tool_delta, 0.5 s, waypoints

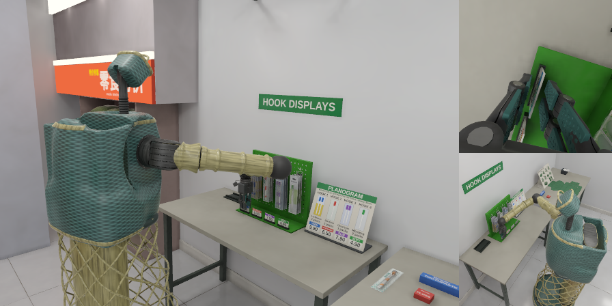R 110 746 1963, 1 100 1, 73 -1 68, 24. Base. Camera 798, 0 21 98, 100 -2 0

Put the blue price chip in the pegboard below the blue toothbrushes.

R500456451499501500538
